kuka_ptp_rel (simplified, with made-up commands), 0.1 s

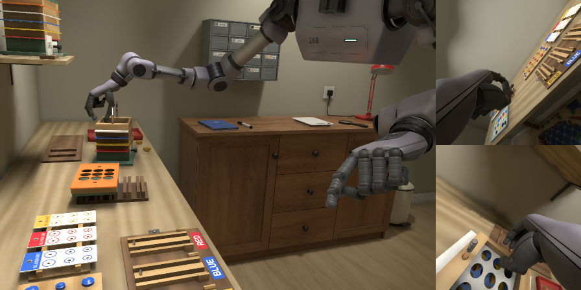R joints 16 44 81 32 -60 18, 543 -604 157, 5 0 -100, 93 -38 5, 25, tips 15 27 124, 22 67 126, 5 67 125, -11 40 65, -27 37 59. L joints -15 27 124 2 -48 3, 472 388 185, 43 30 -85, -90 25 -36, 0, tips 32 -78 94, 26 -110 121, 5 -40 64, -11 -38 59, -27 -36 54. Torso joints 579. Base. Camera 927 622 396, -58 -77 -26, -81 59 5

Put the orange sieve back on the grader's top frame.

R: PTP_REL {A1 0.40, A2 1.51, A3 1.89, A4 1.05, A5 -2.04, A6 0.93}
R: GRIP(24.8)
